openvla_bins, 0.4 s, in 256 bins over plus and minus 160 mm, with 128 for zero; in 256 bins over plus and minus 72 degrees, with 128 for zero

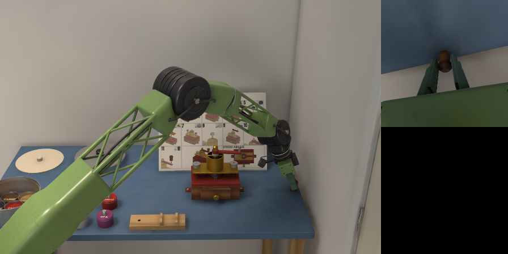R 375 216 1731, 38 82 43, -1 -46 89, 27. Base. Camera 1002, -1 -89 -46

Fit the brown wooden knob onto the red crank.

124 126 127 128 128 128 1 128 128 128
